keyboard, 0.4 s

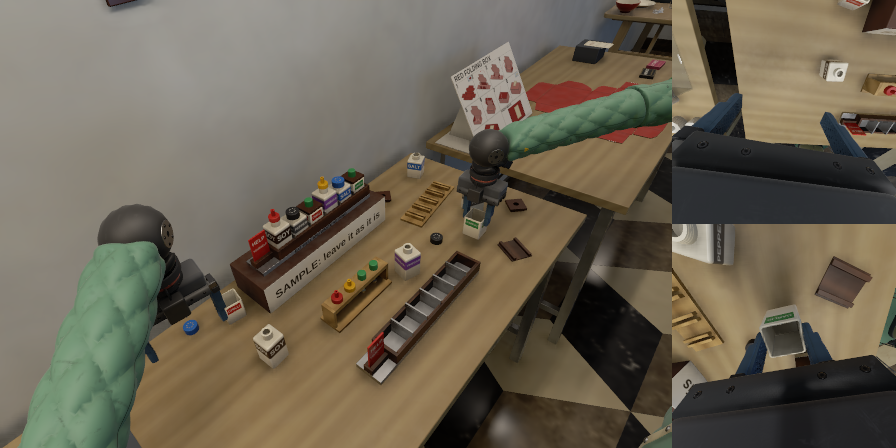R 312 719 851, 0 100 0, 75 1 -66, 48. L -291 542 399, 0 100 0, 79 0 61, 110. Camera 807, -6 64 77, 100 9 0

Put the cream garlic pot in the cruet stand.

R> a36 r46 s69 e1 x8 L> a1
